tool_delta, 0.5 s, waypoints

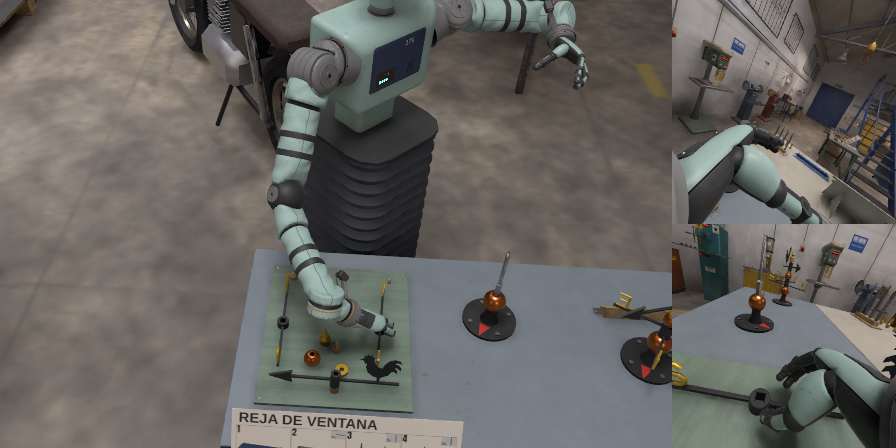R 151 1319 1052, 21 87 45, 91 0 -41, 38, tips 13 14 105, 20 65 106, 5 65 105. L 529 802 1370, -61 31 -73, -76 3 65, 81, tips 13 10 103, 18 -89 104, 3 -89 105. Base. Camera 2124, 3 68 73, 100 -4 0

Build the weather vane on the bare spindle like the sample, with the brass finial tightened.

R505500534500500500495t500502500i500497499m500497500 L500500500500500500500 B500500500
